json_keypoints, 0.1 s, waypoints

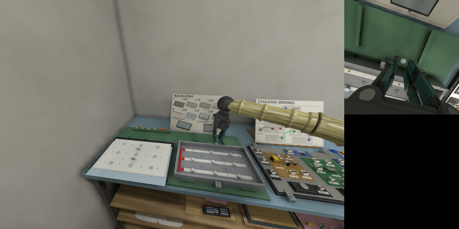R 680 -380 75, -1 1 -100, -28 -96 -1, 23. Base. Head -8 27. Camera 141 -14 544, 88 -12 -46, -13 -99 0
{"arm": {"points": [681.1, -381.3, 194.8, 685.9, -359.2, 75.0, 674.1, -400.2, 74.5]}, "base": [0.0, 0.0, 0.000], "head": [-0.135, 0.477]}

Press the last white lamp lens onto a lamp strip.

{"arm": {"points": [683.1, -382.2, 183.3, 688.0, -361.7, 63.2, 676.2, -402.7, 63.4]}, "base": [0.1, 0.0, 0.000], "head": [-0.123, 0.481]}
